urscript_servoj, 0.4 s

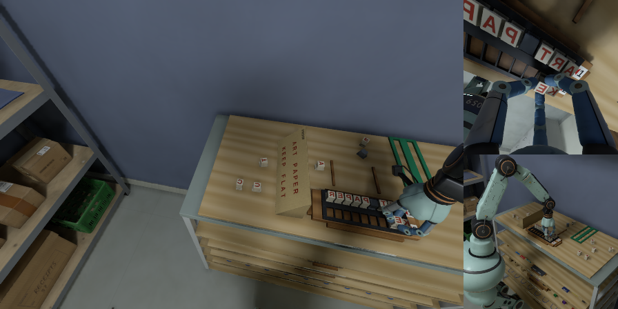R joints 24 14 119 5 38 62, 357 -172 924, 0 -2 -100, -1 -100 2, 18, tips 0 -14 145, 16 7 146, -17 8 146. Torso joints 248. Base. Camera 48 225 1489, 61 12 -78, 20 -98 0
servoj([0.4271, 0.2471, 2.0782, 0.0873, 0.6627, 1.0872])
rq_move(223)
set_thumb([0.000, -0.014, 0.145])
set_index([0.016, 0.007, 0.146])
set_middle([-0.017, 0.008, 0.146])
set_torso([0.248])
set_base([0.000, 0.000, 0.0000])

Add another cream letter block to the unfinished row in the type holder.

servoj([0.4266, 0.2583, 2.0826, 0.0892, 0.6464, 1.0852])
rq_move(250)
set_thumb([0.000, -0.012, 0.144])
set_index([0.009, 0.006, 0.143])
set_middle([-0.010, 0.006, 0.143])
set_base([0.000, 0.000, -0.0001])
